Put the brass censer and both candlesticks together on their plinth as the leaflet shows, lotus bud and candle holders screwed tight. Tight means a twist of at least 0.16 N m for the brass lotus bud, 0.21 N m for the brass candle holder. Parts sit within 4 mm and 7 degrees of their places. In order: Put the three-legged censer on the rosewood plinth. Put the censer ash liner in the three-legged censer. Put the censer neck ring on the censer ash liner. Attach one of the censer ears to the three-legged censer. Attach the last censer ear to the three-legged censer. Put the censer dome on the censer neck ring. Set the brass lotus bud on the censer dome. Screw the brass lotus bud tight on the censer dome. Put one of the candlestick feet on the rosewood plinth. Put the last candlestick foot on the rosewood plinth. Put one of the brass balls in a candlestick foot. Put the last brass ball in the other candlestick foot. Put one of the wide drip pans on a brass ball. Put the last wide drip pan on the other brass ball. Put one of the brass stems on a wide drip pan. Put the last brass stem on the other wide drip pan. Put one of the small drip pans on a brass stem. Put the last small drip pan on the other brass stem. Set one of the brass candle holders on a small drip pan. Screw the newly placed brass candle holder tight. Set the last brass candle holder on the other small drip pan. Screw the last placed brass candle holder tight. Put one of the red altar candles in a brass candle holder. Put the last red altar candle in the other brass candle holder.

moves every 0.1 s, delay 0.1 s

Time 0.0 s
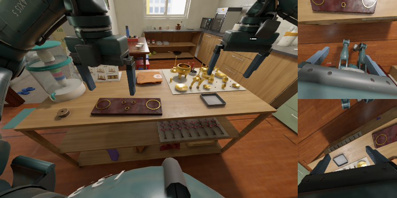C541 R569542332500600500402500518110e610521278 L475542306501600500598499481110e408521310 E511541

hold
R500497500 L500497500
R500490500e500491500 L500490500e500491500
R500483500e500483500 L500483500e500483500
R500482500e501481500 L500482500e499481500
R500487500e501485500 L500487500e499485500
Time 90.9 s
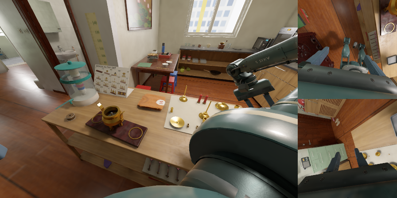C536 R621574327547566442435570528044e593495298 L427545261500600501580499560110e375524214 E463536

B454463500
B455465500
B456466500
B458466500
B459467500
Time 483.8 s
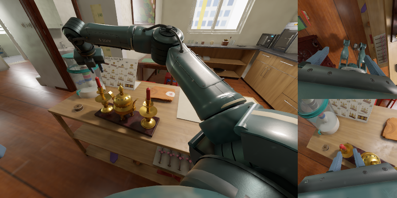C536 R432548377483582554596501528034e513512332 L427545261500600501580499560110e379523213 E463536

R531494470
R521496479
R511499488
R504500496
hold
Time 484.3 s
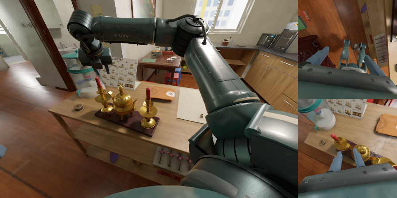C536 R444546365483582555596501528034e529507335 L427545261500600501580499560110e379523213 E463536

hold
hold
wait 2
R500501500
hold
hold
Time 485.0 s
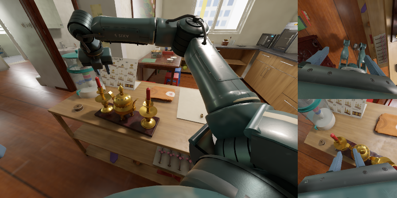C536 R445546365484582554596500528034e529507335 L427544261500600501580499560110e379523213 E463536

hold
hold
hold
hold
hold
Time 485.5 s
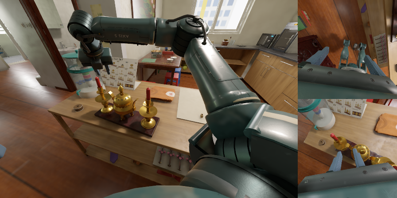C536 R445546365484582554596500528034e529507335 L427544261500600501580499560110e379523213 E463536

hold
hold
hold
hold
hold
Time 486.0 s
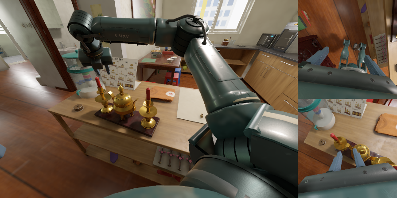C536 R445546365484582554596500528034e529507335 L427544261500600501580499560110e379523213 E463536

done
